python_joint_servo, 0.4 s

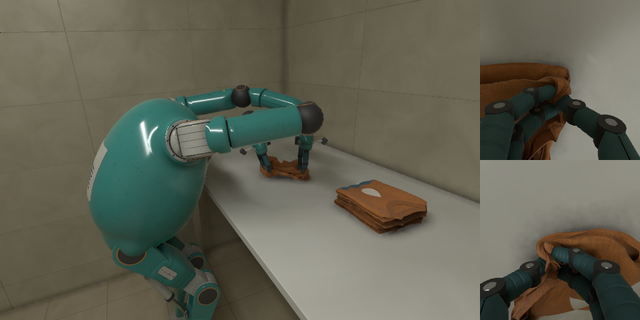R joints 117 46 -83 127 70 -83 31, 431 -13 43, 35 7 -93, 19 97 14, 0, tips 0 -18 144, 12 -1 145, -12 -2 146. L joints 131 13 -98 51 -66 83 -56, 540 -115 54, -3 6 -100, -47 -88 -4, 0, tips 0 4 146, 12 -13 147, -12 -8 148. Torso joints 375. Base. Camera -102 -993 490, 36 87 -34, 91 -40 -5
right.servo_j([2.048, 0.811, -1.449, 2.210, 1.227, -1.447, 0.539])
right.gripper.move(0.000)
right.move_thumb(0.000, -0.018, 0.144)
right.move_index(0.012, -0.001, 0.145)
right.move_middle(-0.012, -0.002, 0.146)
left.servo_j([2.291, 0.219, -1.702, 0.895, -1.154, 1.449, -0.971])
left.gripper.move(0.000)
left.move_thumb(0.000, 0.004, 0.146)
left.move_index(0.012, -0.013, 0.147)
left.move_middle(-0.012, -0.008, 0.148)
torso.move(0.375)
base.move(0.000, 0.000, 0.000)

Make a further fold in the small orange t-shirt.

right.move_thumb(0.000, 0.003, 0.134)
right.move_index(0.012, -0.016, 0.135)
right.move_middle(-0.012, -0.019, 0.135)
left.servo_j([2.289, 0.207, -1.728, 0.889, -1.186, 1.436, -0.964])
left.move_thumb(0.000, -0.002, 0.143)
left.move_index(0.012, -0.010, 0.146)
left.move_middle(-0.012, 0.001, 0.144)
